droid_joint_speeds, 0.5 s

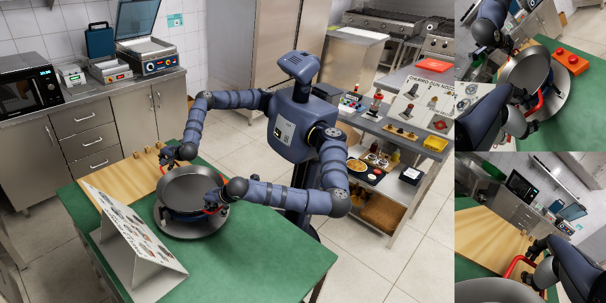R joints 101 8 -113 67 68 -113 130, 637 -171 1010, 8 -30 -95, 18 -93 31, 29, tips 15 25 124, 24 69 125, 7 68 125, -10 41 64, -22 40 56. L joints 86 49 -80 88 111 -69 -44, 565 183 1010, 2 0 -100, -20 98 -1, 28, tips 15 -25 124, 24 -68 125, 6 -68 125, -10 -41 61, -22 -40 56. Torso joints 678. Base. Camera 925 830 1819, -42 -69 -59, -86 51 2

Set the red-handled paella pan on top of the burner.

[0.22, -0.02, -0.08, 0.01, 0.18, -0.01, -0.08, 0.70, 0.000, 0.000, 0.000, 0.000, -0.002, 0.000, -0.002, 0.001, 0.000, 0.000, 0.000, 0.002, 0.001, 0.000, 0.005, 0.15, -0.02, 0.06, -0.04, 0.06, -0.16, 0.08, 0.70, 0.000, 0.000, 0.000, 0.000, 0.000, 0.000, 0.000, 0.000, 0.000, 0.000, 0.000, 0.007, 0.001, 0.001, 0.002, -0.003, 0.000, 0.000, 0.000]
